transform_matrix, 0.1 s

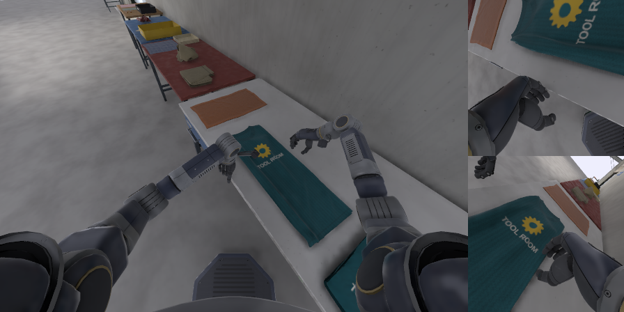R 607 -313 907, 0 0 -100, 70 71 0, 37, tips 15 21 125, 21 73 125, 4 73 125, -13 73 122, -27 75 109. L 481 22 857, -41 8 -91, -91 -1 41, 37, tips 15 -21 124, 21 -73 125, 4 -73 125, -12 -73 122, -28 -75 109. Base. Head 0 52. Camera 110 -1 1482, 62 0 -79, 0 -100 0
right matrix: -0.713 0.701 -0.001 0.607 0.701 0.713 -0.002 -0.313 0.000 -0.002 -1.000 0.907; gripper: 0.037; thumb: 0.015 0.021 0.125; index: 0.021 0.073 0.125; middle: 0.004 0.073 0.125; ring: -0.013 0.073 0.122; little: -0.027 0.075 0.109
left matrix: -0.025 -0.912 -0.410 0.481 -0.996 -0.010 0.084 0.022 -0.081 0.411 -0.908 0.857; gripper: 0.037; thumb: 0.015 -0.021 0.124; index: 0.021 -0.073 0.125; middle: 0.004 -0.073 0.125; ring: -0.012 -0.073 0.122; little: -0.028 -0.075 0.109
base: 0.000 0.000 0.000
head: 0.000 0.900

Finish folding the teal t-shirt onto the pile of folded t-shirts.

right matrix: -0.713 0.701 -0.001 0.607 0.701 0.713 -0.001 -0.313 0.000 -0.001 -1.000 0.907; index: 0.021 0.072 0.126; little: -0.028 0.076 0.109
left matrix: 0.089 -0.941 -0.326 0.490 -0.989 -0.124 0.086 -0.024 -0.121 0.315 -0.941 0.863; gripper: 0.038; thumb: 0.015 -0.020 0.124; little: -0.027 -0.075 0.109
head: -0.002 0.900
